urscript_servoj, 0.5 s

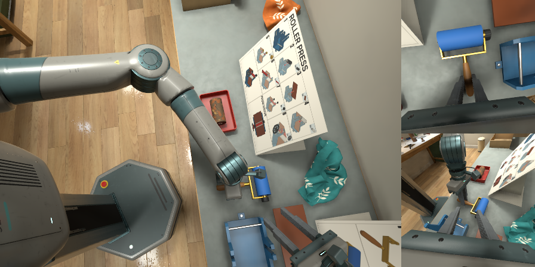R joints 84 61 -101 82 -43 70 103, 589 -333 184, -13 70 -71, 98 -3 -22, 50. L joints 71 -5 -100 75 75 -69 61, 536 -193 22, -1 -14 -99, -38 -92 14, 23. Torso joints 788. Base. Camera 458 -199 890, 9 26 -96, 87 -49 -5
servoj([1.4608, 1.0575, -1.7688, 1.4248, -0.7550, 1.2269, 1.7903]) # right
rq_move(155) # right
servoj([1.2420, -0.0895, -1.7458, 1.3174, 1.3063, -1.2108, 1.0705]) # left
rq_move(209) # left
set_torso([0.788])
set_base([0.000, 0.000, 0.0000])

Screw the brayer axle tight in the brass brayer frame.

servoj([1.4610, 1.0564, -1.7689, 1.4246, -0.7551, 1.2263, 1.7912]) # right
servoj([1.2526, -0.1572, -1.7901, 1.2698, 1.2734, -1.2758, 1.1128]) # left
rq_move(255) # left
set_base([0.000, 0.000, -0.0002])
